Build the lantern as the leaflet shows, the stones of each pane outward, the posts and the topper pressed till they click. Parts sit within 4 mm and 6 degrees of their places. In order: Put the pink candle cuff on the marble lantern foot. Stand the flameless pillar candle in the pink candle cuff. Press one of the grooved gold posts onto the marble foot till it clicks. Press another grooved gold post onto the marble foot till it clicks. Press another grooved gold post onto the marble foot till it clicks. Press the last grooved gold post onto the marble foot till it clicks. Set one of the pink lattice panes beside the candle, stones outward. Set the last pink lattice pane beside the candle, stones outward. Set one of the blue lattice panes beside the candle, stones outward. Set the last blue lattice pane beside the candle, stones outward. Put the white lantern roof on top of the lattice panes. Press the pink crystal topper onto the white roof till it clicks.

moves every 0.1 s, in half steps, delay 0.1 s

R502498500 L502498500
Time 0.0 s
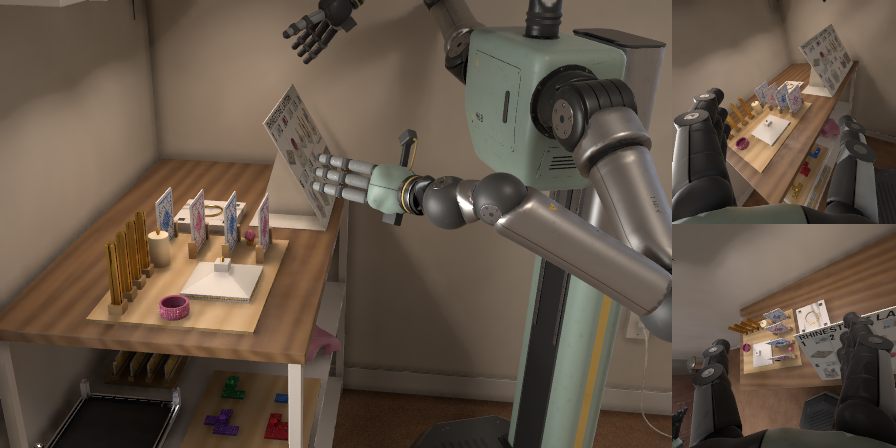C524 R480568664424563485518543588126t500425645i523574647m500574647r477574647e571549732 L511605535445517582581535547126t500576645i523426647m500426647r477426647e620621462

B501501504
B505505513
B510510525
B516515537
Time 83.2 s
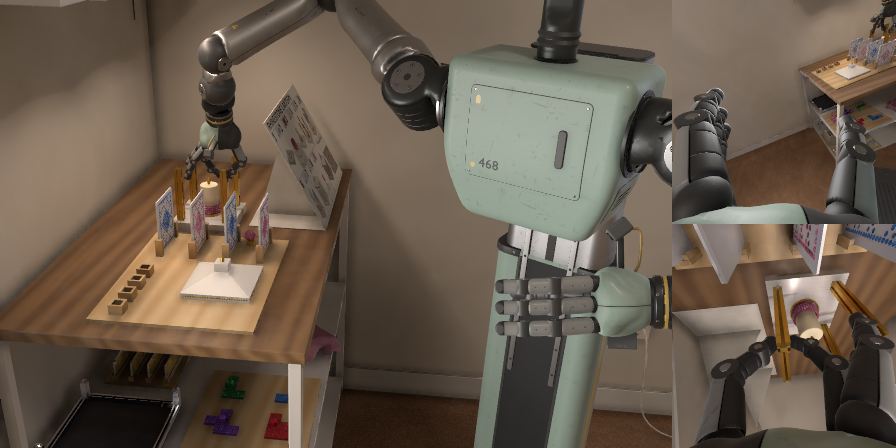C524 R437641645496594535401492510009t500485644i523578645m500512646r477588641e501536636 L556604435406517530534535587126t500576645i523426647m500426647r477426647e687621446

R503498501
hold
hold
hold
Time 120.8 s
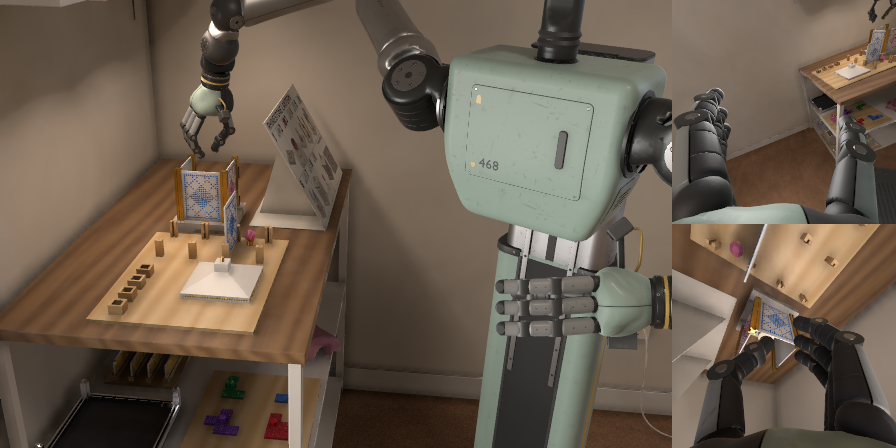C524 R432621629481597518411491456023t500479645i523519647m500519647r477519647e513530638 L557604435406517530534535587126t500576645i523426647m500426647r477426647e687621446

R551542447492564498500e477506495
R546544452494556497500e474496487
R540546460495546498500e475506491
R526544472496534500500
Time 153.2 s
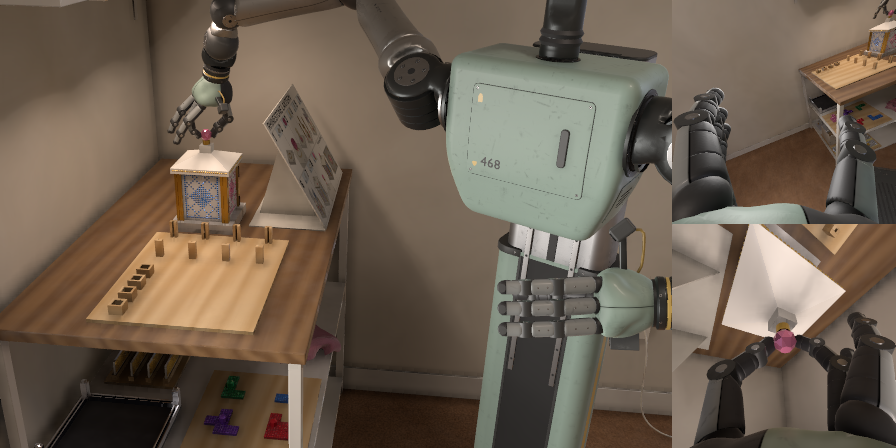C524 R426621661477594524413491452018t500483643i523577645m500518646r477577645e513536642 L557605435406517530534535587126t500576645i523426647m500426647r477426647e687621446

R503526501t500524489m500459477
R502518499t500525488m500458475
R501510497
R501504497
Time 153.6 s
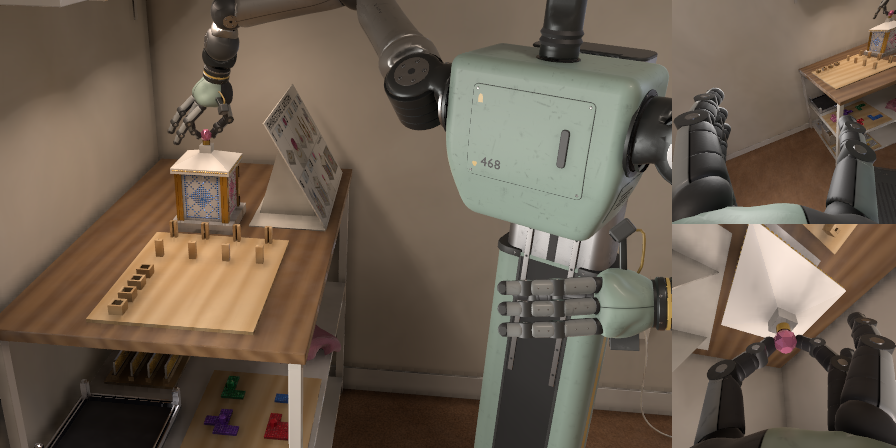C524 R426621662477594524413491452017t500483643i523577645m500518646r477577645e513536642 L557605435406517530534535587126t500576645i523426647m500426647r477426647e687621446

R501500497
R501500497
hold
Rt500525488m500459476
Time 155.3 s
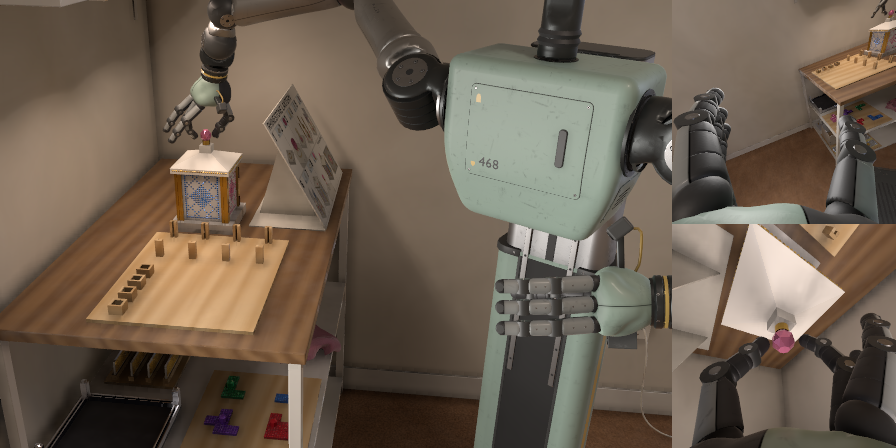C524 R426621661478595524413492452036t500473644i523591638m500526646r477589639e513535641 L557604435406517530534535587126t500576645i523426647m500426647r477426647e687621446

R503472501t500493500i500506495m500507500r500507495
R502460492t500490500i500503497m500510500r500506496
R502452478t500488500m500511500r500505496
R498456455t500488500i500504496m500512500
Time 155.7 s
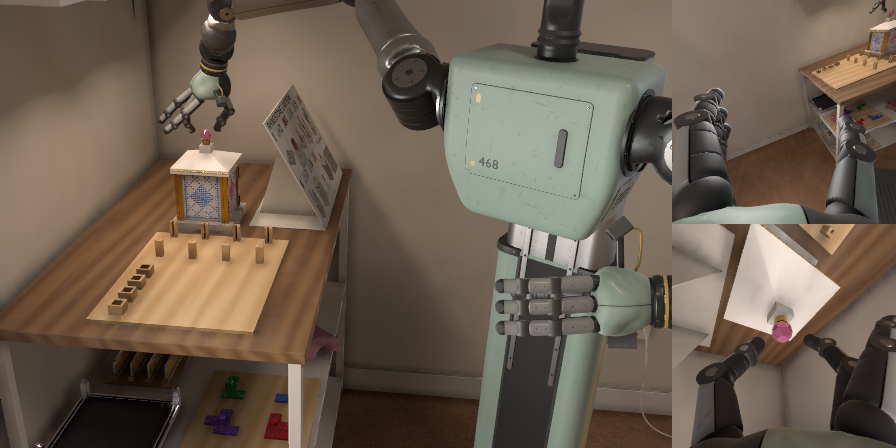C524 R426616660478595524413492452048t500467645i523600632m500533647r477599632e513533640 L556604435406517530534535587126t500576645i523426647m500426647r477426647e687621446

R494464435t500487500i500504496m500512500r500502498
R490476419t500487500m500512500
R486484412t500487500m500511500e476480477
R489492417t500488500m500511500e476472470
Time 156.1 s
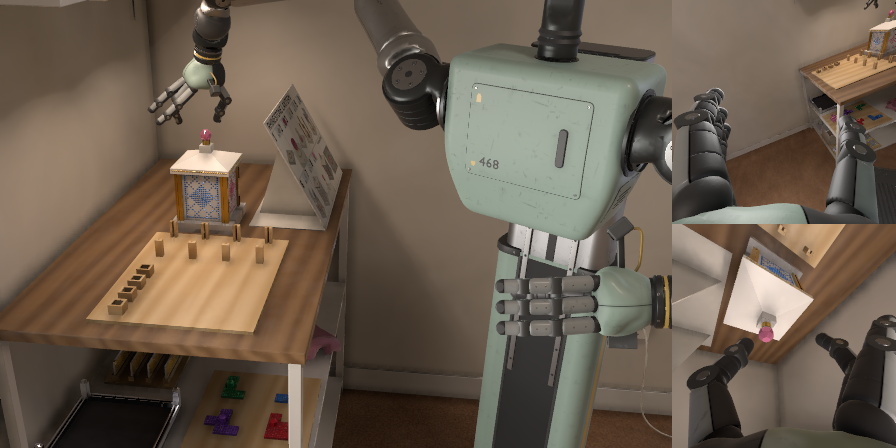C524 R424608647478595524413492452077t500453645i523598633m500547647r477602629e511529637 L557604435406517530534535587126t500576645i523426647m500426647r477426647e687621446

R493496424t500488500i500504496m500511500e478480476
R497496445t500488500m500511500
R498498467t500488500m500511500
R501500486t500490500m500511499
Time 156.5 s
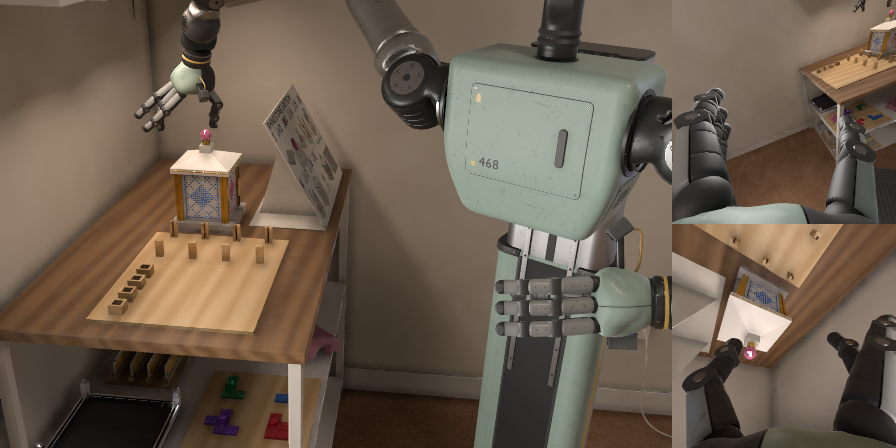C524 R421607632478595524413492451101t500440645i523598633m500559647r477603629e506525632 L556604435406517530534535587126t500576645i523426647m500426647r477426647e687621446

Rt500492501i500504496m500510500
R503498501t500493500m500506500
hold
Rt500497499
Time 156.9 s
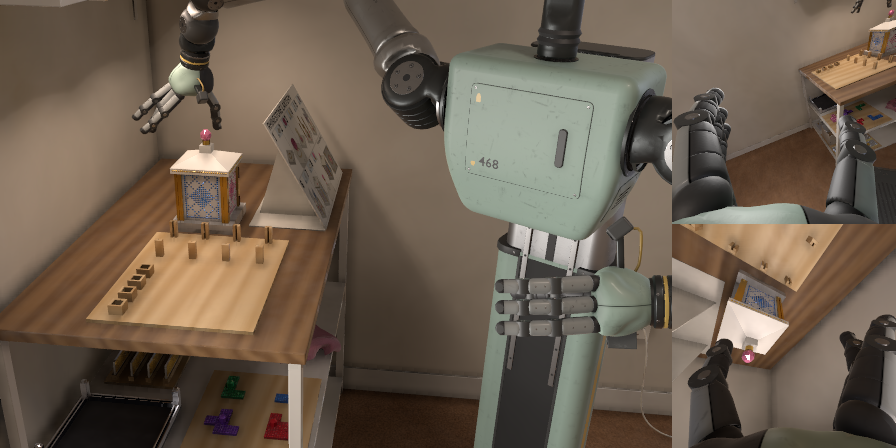C524 R421607629478595524413492452126t500427646i523598633m500574647r477603629e506525632 L556604435406517530534535587126t500576645i523426647m500426647r477426647e687621446

Ri500504496
hold
hold
hold
Ri500504496
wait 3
Ri500504497
hold
hold
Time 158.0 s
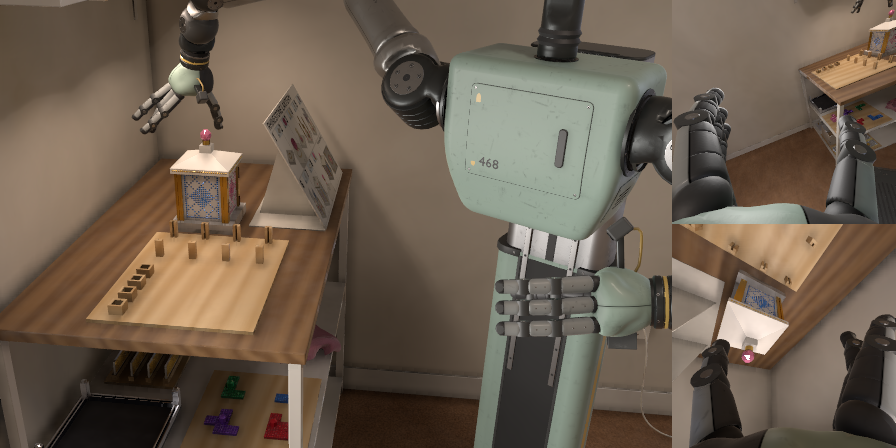C524 R421608629478595524413492452126t500425645i523598633m500574647r477603629e505526632 L556604435406517530534535587126t500576645i523426647m500426647r477426647e687621446

Ri500504496
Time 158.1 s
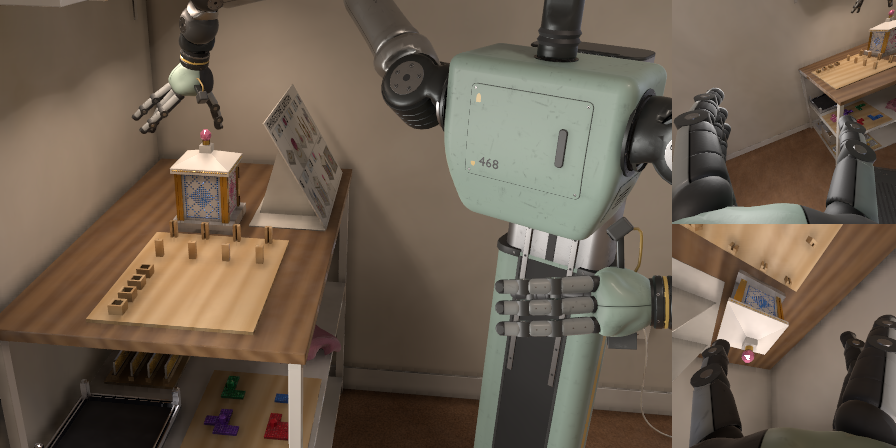C524 R421608629478595524413492452126t500425645i523599632m500574647r477603629e505526632 L556604435406517530534535587126t500576645i523426647m500426647r477426647e687621446

hold
Ri500504497
Ri500503498
Ri500503497
hold
Ri500502498
done
